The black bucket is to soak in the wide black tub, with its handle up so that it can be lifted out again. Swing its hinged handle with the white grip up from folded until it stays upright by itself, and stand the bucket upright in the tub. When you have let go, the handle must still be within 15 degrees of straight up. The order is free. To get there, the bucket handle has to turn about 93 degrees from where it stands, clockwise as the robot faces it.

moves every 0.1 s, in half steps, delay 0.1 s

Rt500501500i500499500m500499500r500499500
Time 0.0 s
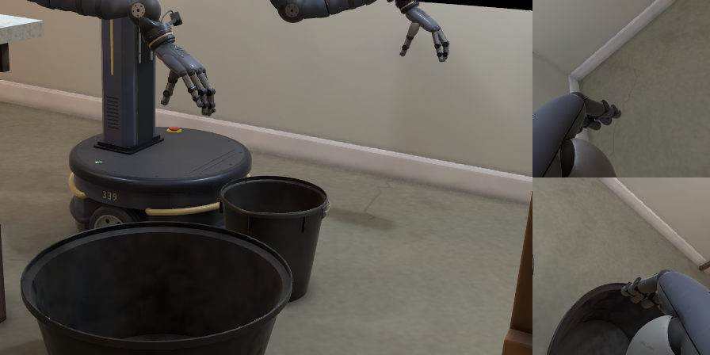C520 R458615698500600500589500455096t515488623i521606624m504606625r487607622l472604602e360555730 L616611853500600500411500545096t515512623i521394624m504394625r487393622l472396602e520584879

R505502507500496500500t500509501i500491501m500491500r500491500l500493504
R512506517499490503500t500512501i500487501m500488500r500488500l500491505
R526512533499480504500t500515501i500486501m500488500r500488500l501491504
R538518548498472507500t500513500i500488500m500488500r500488500l501490504
R545522556499466509500t500512500i500489500m500488500r500488500l500492502
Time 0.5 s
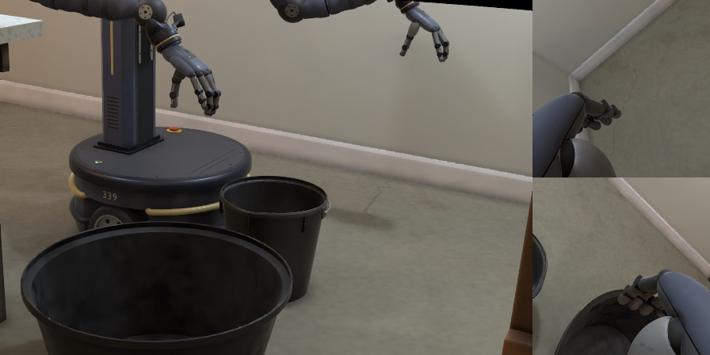C520 R462617703498600499594502465074t515503625i521590626m504593625r488593622l472594607e362554727 L616611853500600500411500545096t515512623i521394624m504394625r487393622l472396602e520584879

R546524560499464509500t500506500i500497500m500489500r500490500l500491501
R544524561499464509500t500505500i500496500m500495500r500495500
R545524563498464507500i500498500m500500499r500497500l500497500
R547522562498464507500t501513499i500492499m500498499
R547524562499464509500t500504500i500498500m500498500
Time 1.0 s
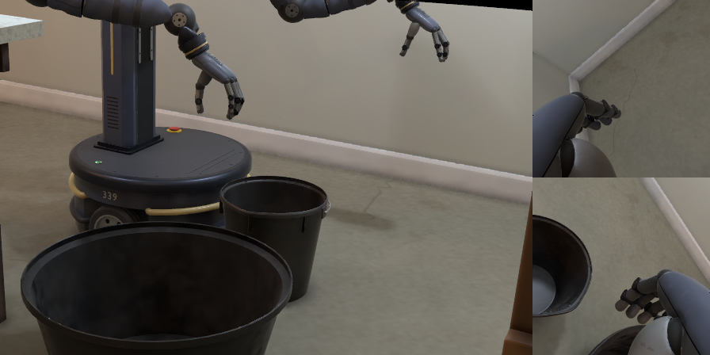C520 R474624719490599495599510498054t515513624i521581626m504582625r488581622l472584609e375556716 L616611853500600500411500545096t515512623i521394624m504394625r487393622l472396602e520584879

R548524564499464509500t500512498i500494499m500495500l500499500
R548524564501464508500t499494500i500502500m500500501
R547522562500462506500
R547522562498462507500
R548524564499464509500
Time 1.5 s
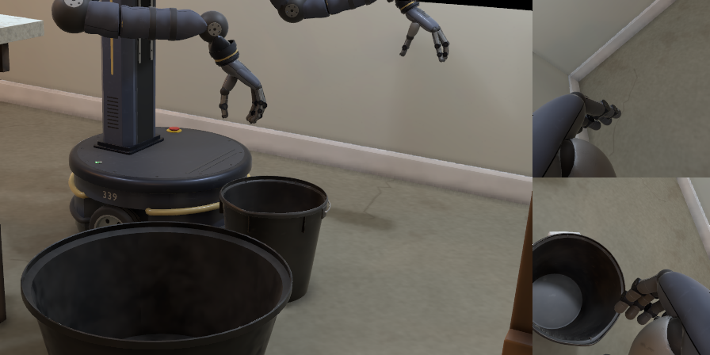C520 R486630736484598489593518531049t515515624i521579625m504580626r488581622l472583609e392570716 L616611853500600500411500545096t515512623i521394624m504394625r487393622l472396602e520584879

R548524564499464509500i500501500
R545524563499464509500
R545522563498464507500
R545522563498464507500
R545524563499464509500
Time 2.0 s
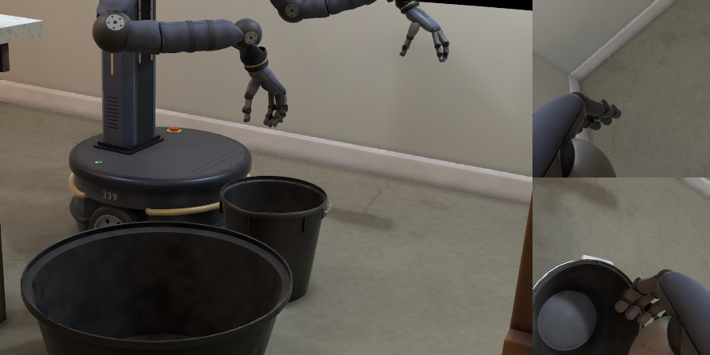C520 R498637753481596481575527560052t514514624i521580625m504580626r488581622l472583609e413581722 L616611853500600500411500545096t515512623i521394624m504394625r487393622l472396602e520584879

R547524562499464509500
R548524564499464509500
R546524565498464507500
R545522563498464507500
R544522561499464509500
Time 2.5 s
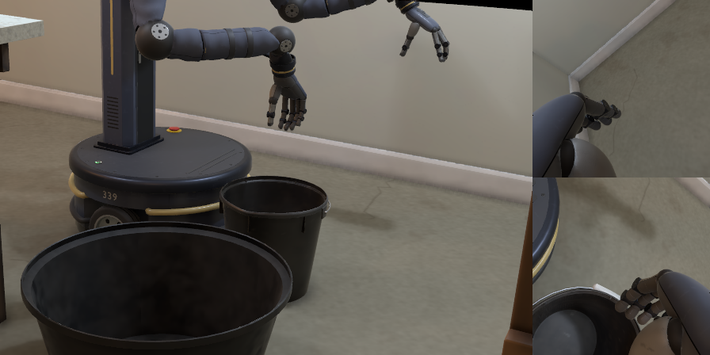C520 R512644771481594472545534583052t514514624i521580625m504580626r488581622l472583609e441586733 L616611853500600500411500545096t515512623i521394624m504394625r487393622l472396602e520584879

R544522559499466509500
R534518549500472506500
R526512538499478504500
R516508522
R505504509500496500500
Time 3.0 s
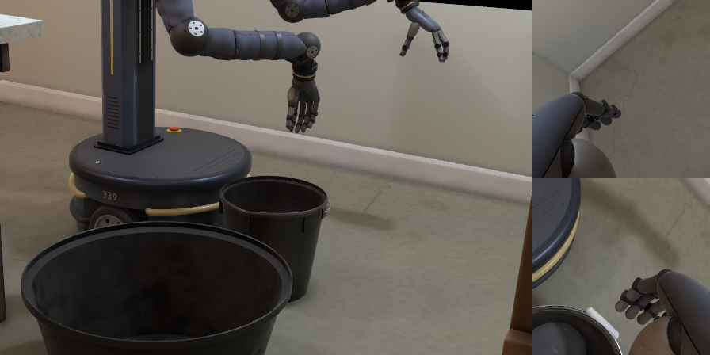C520 R520648783482593467523537590052t514514624i521580625m504580626r488581622l472583609e455585743 L616611853500600500411500545096t515512623i521394624m504394625r487393622l472396602e520584879

R500500500
hold
hold
R500506500e497510503 L500506500
R500520500e497524503 L500518500e500520500
R500536500e498536501 L500534500e500536500
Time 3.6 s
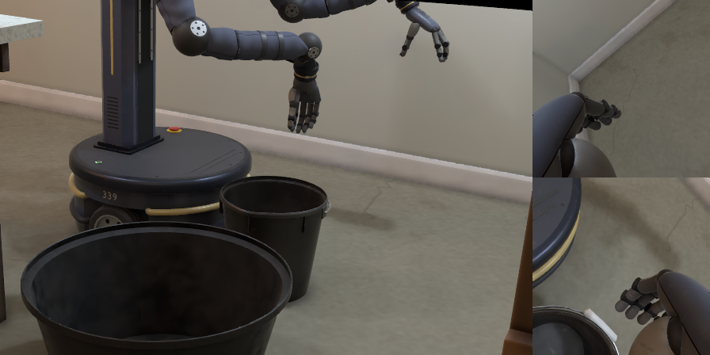C520 R521649783483593467522537590052t514514624i521580625m504580626r488581622l472583609e456586744 L616611853500600500411500545096t515512623i521394624m504394625r487393622l472396602e520584879

R500544500e500542500 L500546500e500544500
R500546500e498544501 L500546500e498544501
R500538500e500542500 L500538500e500542500
R500524500e499528498 L500524500e500528500
hold
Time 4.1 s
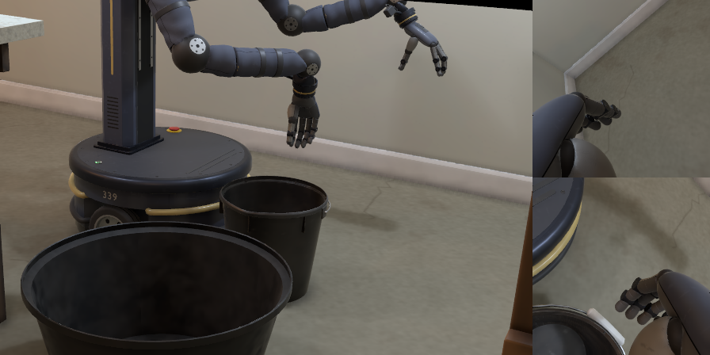C520 R521660783483593467522537590052t514514624i521580625m504580626r488581622l472583609e456597744 L616622853500600500411500545096t515512623i521394624m504394625r487393622l472396602e520595879

hold
hold
hold
R501512502
R503528503
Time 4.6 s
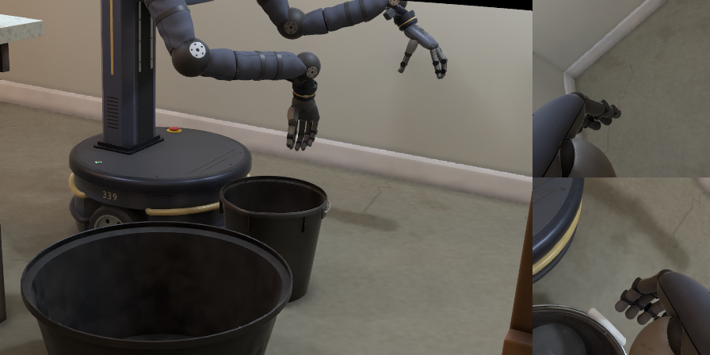C520 R521661783483593467522537590052t514514624i521580625m504580626r488581622l472583609e456598744 L616623853500600500411500545096t515512623i521394624m504394625r487393622l472396602e520596879

R506548504500498500500
R508562506
R508572506
R506574504
R503572503
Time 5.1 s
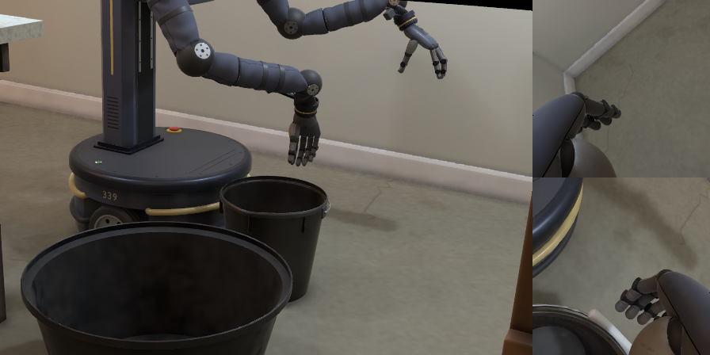C520 R522674784483593466521537590052t514514624i521580625m504580626r488581622l472583609e458599751 L616623853500600500411500545096t515512623i521394624m504394625r487393622l472396602e520596879

R503568501
R499560496
R495548491
R493532486
R492520482
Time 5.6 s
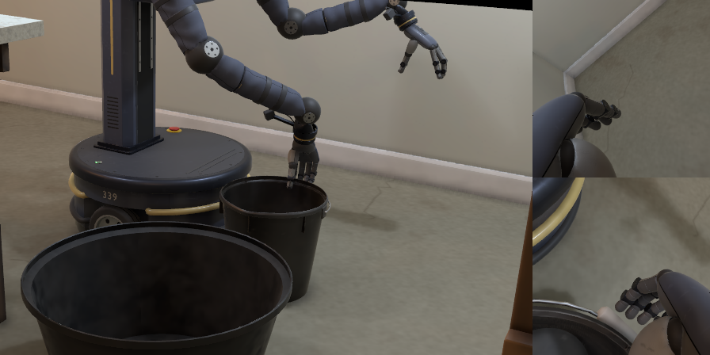C520 R522692783483593466521537590052t514514624i521580625m504580626r488581622l472583609e463599760 L616623853500600500411500545096t515512623i521394624m504394625r487393622l472396602e520596879

R493510487
hold
hold
hold
R499500496499500498500t501505500i500495500m500495499r500495500l500494500
R499498496
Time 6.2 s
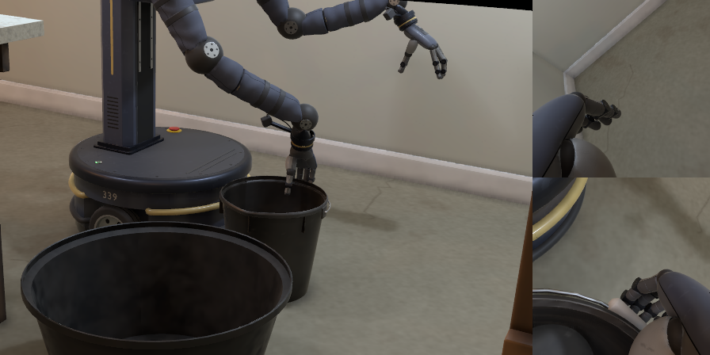C520 R521694781483593466521537591052t514514624i521580625m504580626r488581622l472583609e462600760 L616623853500600500411500545096t515512623i521394624m504394625r487393622l472396602e520596879

R499486496t500505500i500495500m500495500r500495500l500495500
R500470500t500504500i500495500m500496500r500495500l500496500
R500456500t500503500m500496500r500495500
R500446500t500503500i500501500m500497500r500497500
R499440496i500499500m500501500r500496500l500496500
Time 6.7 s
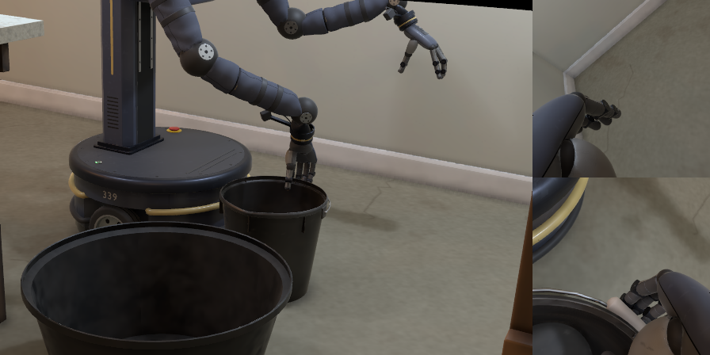C520 R521689781484593466522537590038t515520624i521574625m504573625r488573622l472574609e459600755 L616623853500600500411500545096t515512623i521394624m504394625r487393622l472396602e520596879

R497438492502500499500t501511498i500494499m500499499l500497500
R492436484506500498500t502519495i500488498m500496499r500498500
R486438471509500497500t502520494i500488497m500495498
R477444457518502492500t499492502i500502501m500500501r500503500l500502500
R473450448529504486500i500507502
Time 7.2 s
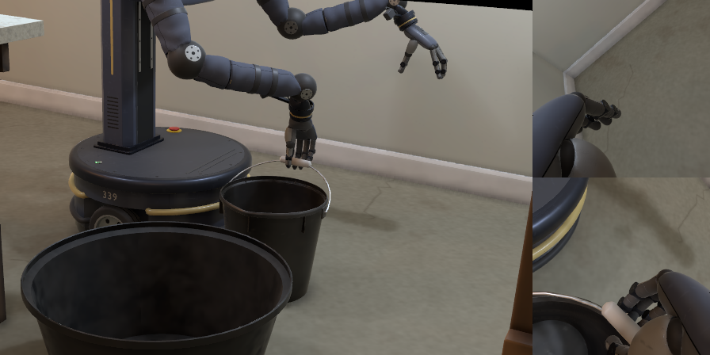C520 R519672777486594470522533592014t517538620i521565624m504569624r488569622l472571609e452600744 L616623853500600500411500545096t515512623i521394624m504394625r487393622l472396602e520596879

R471458442534506482500t498485504i500508502r500502500
R471466440535506484500i500504501
R469474441535506486500
R471482440535508486500i500499500
R474488443535508486500
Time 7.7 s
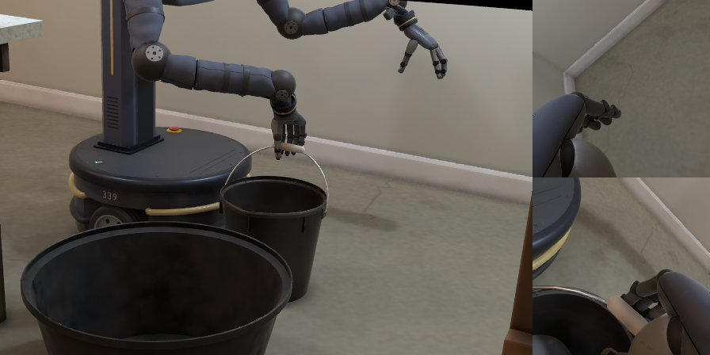C520 R512661763500600499529501596035t515523624i521574626m504571625r488572622l472573609e432598729 L616623853500600500411500545096t515512623i521394624m504394625r487393622l472396602e520596879

R475494447535506486500
R480502456536506487500i500498499
R484506465533506491500
R491504480521504495500
R497500492508502497500i500499500
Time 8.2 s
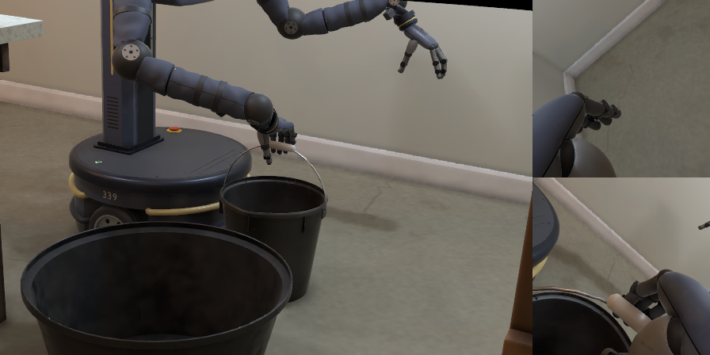C520 R507659752512594530533467588034t515523624i521571625m504571625r488572622l472573609e423598727 L616623853500600500411500545096t515512623i521394624m504394625r487393622l472396602e520596879

R500500500
hold
hold
hold
R505496507506500498500t500505500i500496500m500495500r500495500l500495500
R507494513514500497500
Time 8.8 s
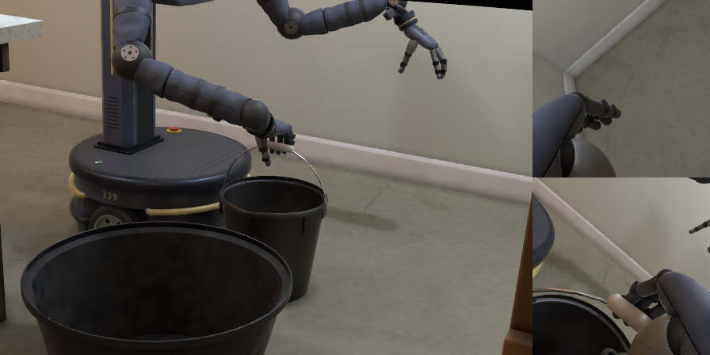C520 R506659751514593533534464587033t515523624i521571625m504571625r488572622l472573609e423598728 L616623853500600500411500545096t515512623i521394624m504394625r487393622l472396602e520596879

R507494513t500505500i500496500m500495500r500495500l500495500
R506494511t500504500i500496500m500495500r500495500l500495500
Rt500504500i500496500m500495500r500495500l500495500
R501498502t500504500i500496500m500495500r500494500l501495500
Rt500504500i500496500m500495500r500494500l501495500
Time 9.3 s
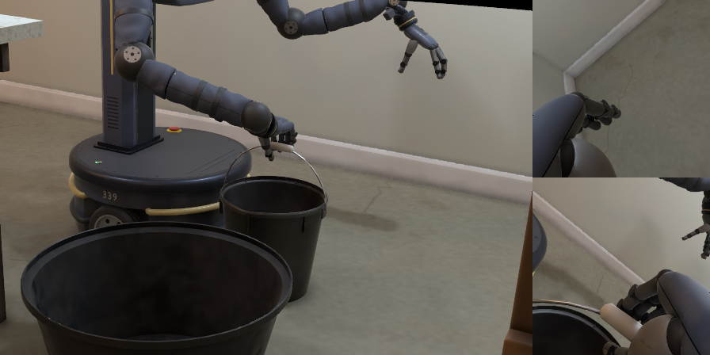C520 R508658754515591539533458585019t515530624i521564625m504563625r488563622l472565609e424599729 L616623853500600500411500545096t515512623i521394624m504394625r487393622l472396602e520596879

Rt500504500i500496500m500495500r500494500l500495500
R500498500t500505500i500495500m500495500r500494500l500495500
R500494500t500505500i500495500m500495500r500494500l500495500
R500484500t500505500i500495500m500495500r500495500l500495500
R500474500t500505500i500495500m500495500l500496500
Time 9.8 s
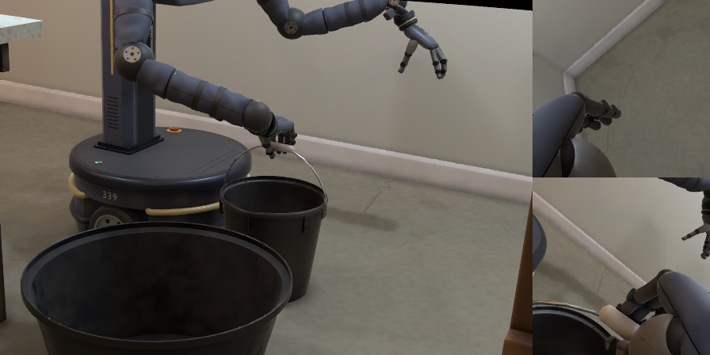C520 R508657754515591539533458585005t515536624i521557625m504555625r488554622l472557609e424599729 L616623853500600500411500545096t515512623i521394624m504394625r487393622l472396602e520596879

R500462500t500501500i500495500l501500500
R500454500t501512496i500495498m500498499r500497500l501499500
R499454498t502528488i499487494m500496497l501498499e489486481
R500460500t505542478i498482490m501492494r501494497e492488484
R500476500t505542476i498481490m501491494r502492496l501497499e497494491
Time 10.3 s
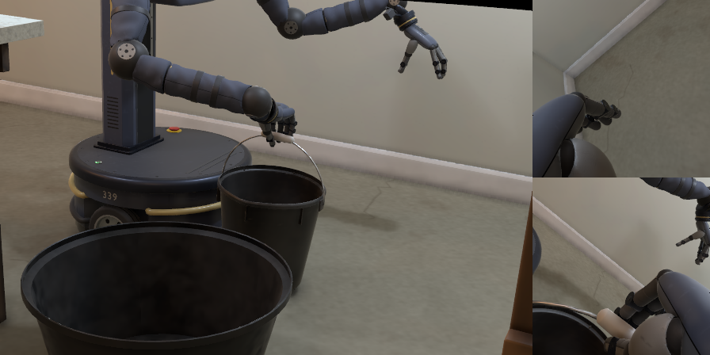C520 R508648754515591539533458585000t516536625i521553625m504550625r487550623l472555610e421597726 L616623853500600500411500545096t515512623i521394624m504394625r487393622l472396602e520596879

Rt503537479i497480490l501497499e499498498
Rt502534481m500495498r501495498
Rt503530483i497479489r500498499l502495498
Ri499477488m500497498
R500496500i499477489e502516518
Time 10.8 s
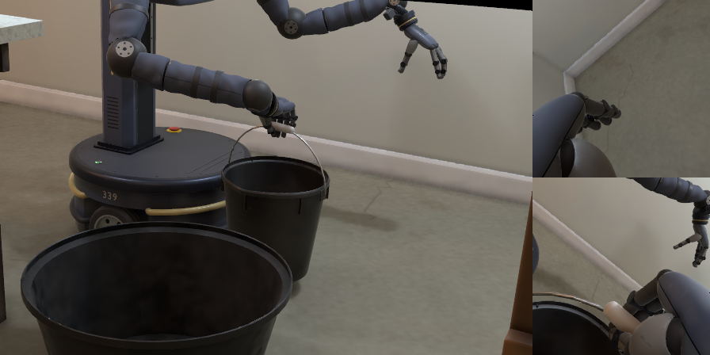C520 R508645754515591539533458585000t516545622i520554624m505544621r489544620l473552608e421596725 L616623853500600500411500545096t515512623i521394624m504394625r487393622l472396602e520596879

Rt503529483i498478489e506530540
R500498500m500497498e508536552
Rt503529484e513534555
Re515530556
Rm500496498e520526557
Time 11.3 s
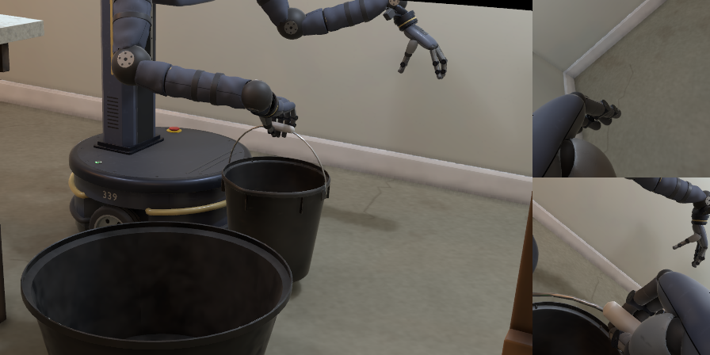C520 R508645754515591539533458584000t516545622i521554624m505544621r489544620l473552608e423605738 L616623853500600500411500545096t515512623i521394624m504394625r487393622l472396602e520596879

Rt502529484e524524557
Re525522555
Rr500500501e519512536
Rt502528484
Rm500496497
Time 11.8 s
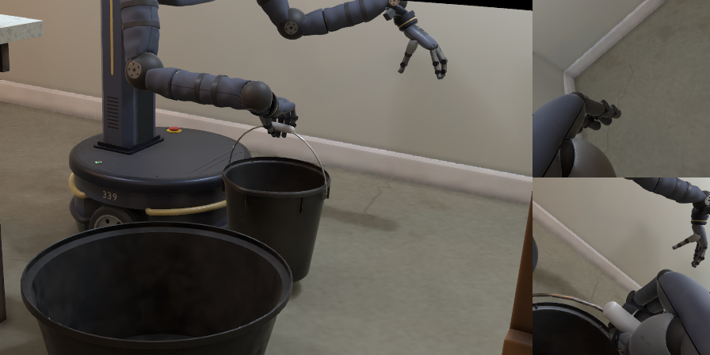C520 R508645754515591539533458584000t516545622i521554624m505544621r488545620l473552608e428609749 L616623853500600500411500545096t515512623i521394624m504394625r487393622l472396602e520596879

Rt502528485r500501500
Ri499477488
R500494500
R499484498500504500500r500498499
R500468494500508500500
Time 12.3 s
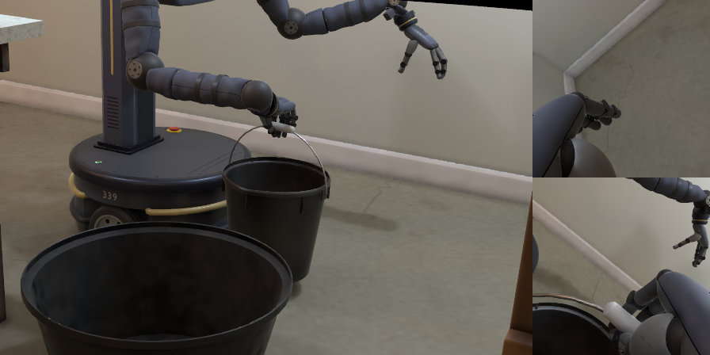C520 R508645754515591539533458585000t515545622i520554624m504543620r488546621l473552608e428609749 L616623853500600500411500545096t515512623i521394624m504394625r487393622l472396602e520596879

R500446489500514500500
R501426485498520501500t502527485m501496497r500501500
R502410482498524501500
R504400480500528500500t502527486r500499500e492502503
R502396474500530500500m500496498r500498499e498500501
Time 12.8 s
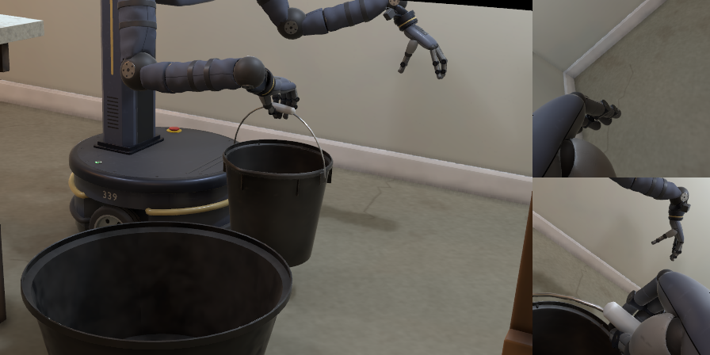C520 R509630751520591536546459579000t515545622i520553624m505543620r488545620l473552608e424609749 L616623853500600500411500545096t515512623i521394624m504394625r487393622l472396602e520596879

R498396471498530501500e501498491
R494398466498530501500r500501500e504494482
R491402456500530500500m501496497e507490477
R485408446500530500500r501500500e507488470
R480416441499532503500t501526486r500498499
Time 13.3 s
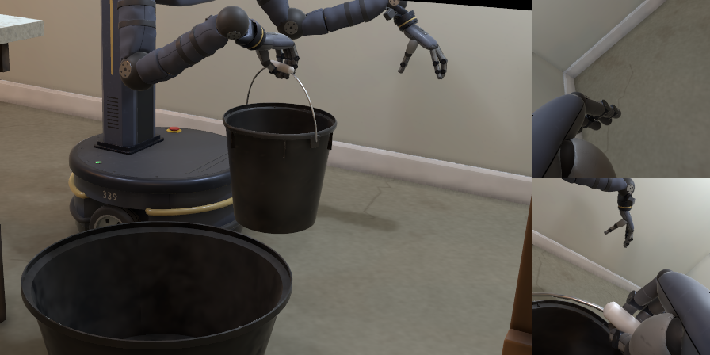C520 R508603741529592528566460563000t515545622i520553624m504543620r488545620l473552608e424608746 L616623853500600500411500545096t515512623i521394624m504394625r487393622l472396602e520596879

R476428436499532503500r500498499
R474440433498534501500
R472454431500534500500r501500500
R470464432500536500500e487494488
R467472429500536500500r500499500e486496490
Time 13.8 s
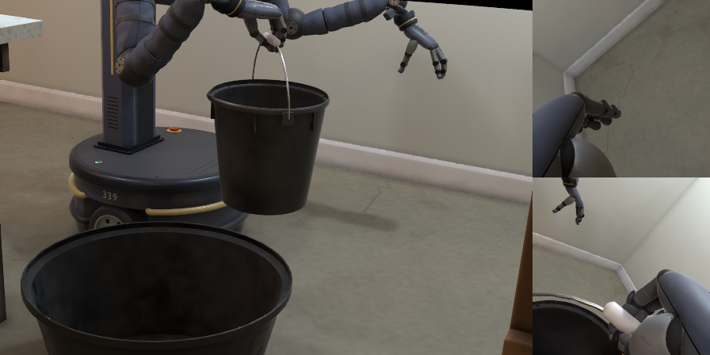C520 R502585723535592518583461540000t516545622i520553624m505543620r488544619l473552608e423605737 L616623853500600500411500545096t515512623i521394624m504394625r487393622l472396602e520596879

R463476424500536500500t500526487r500499499e481494488
R458482415498536501500e478492485
R454488410498536501500e478492485
R453494408498534501500l501498499e478492486
R453496406498532501500e480490486
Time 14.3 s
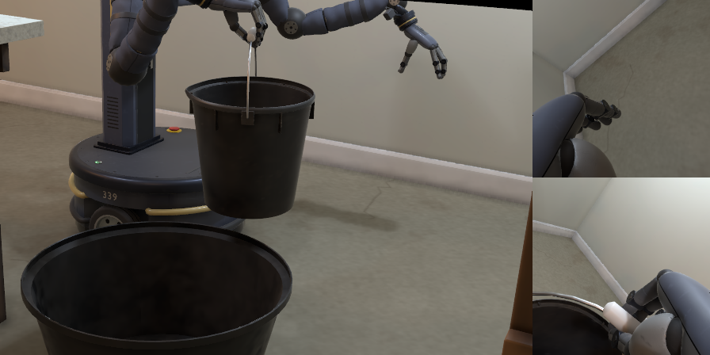C520 R491580698539592504592461507000t516545622i520553624m505543620r489544619l473552608e417602733 L616623853500600500411500545096t515512623i521394624m504394625r487393622l472396602e520596879

R453498406498532501500e482490485
R453500408500532500500
R454504410500534500500
R455508414498536501500t499525487
R458516422498538501500
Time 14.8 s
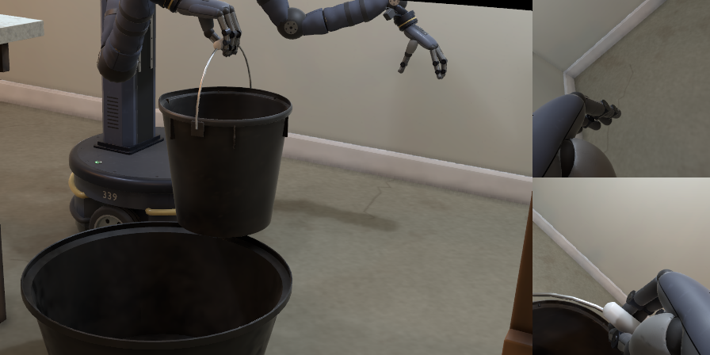C520 R479581675539592494590461481000t516545622i520553624m505543620r489544619l473552608e413600730 L616623853500600500411500545096t515512623i521394624m504394625r487393622l472396602e520596879

R462522428498538501500
R464530434498536501500e505510513
R468536439498536501500
R469550441498534501500
R466564440498530501500
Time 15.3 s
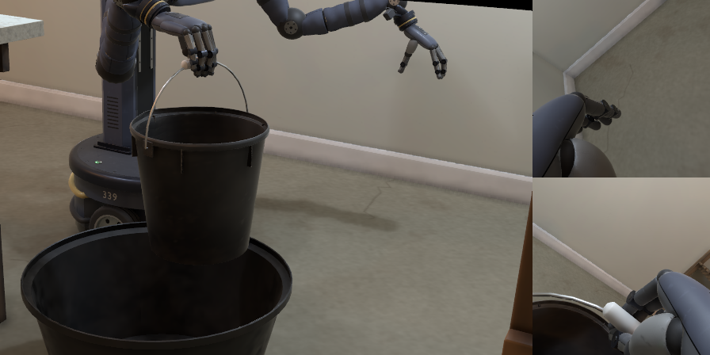C520 R468589653534592480577461450000t516545622i520553624m505543620r489544619l473552608e413602733 L616623853500600500411500545096t515512623i521394624m504394625r487393622l472396602e520596879

R468578444500528500500
R473586452498530501500
R477594466498530501500
R482596472498528501500m500495496r500499499
R486600479499526503500e530518538
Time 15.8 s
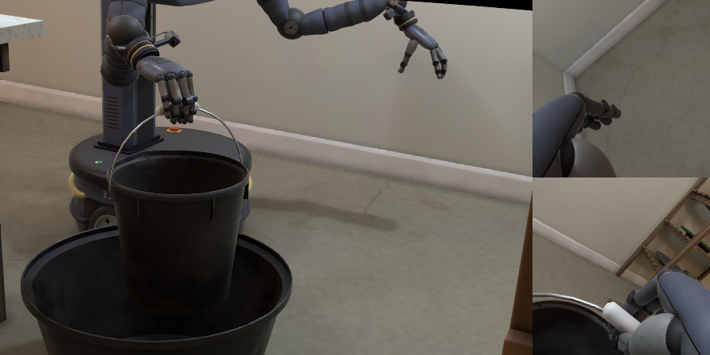C520 R461610640528592473562461432000t516545622i520553624m505543620r489544619l473552608e415605739 L616623853500600500411500545096t515512623i521394624m504394625r487393622l472396602e520596879

R488602485499526503500i499477488
R490602489498526501500
R492596490498526501500
R495584493498522501500
R498566494498518501500
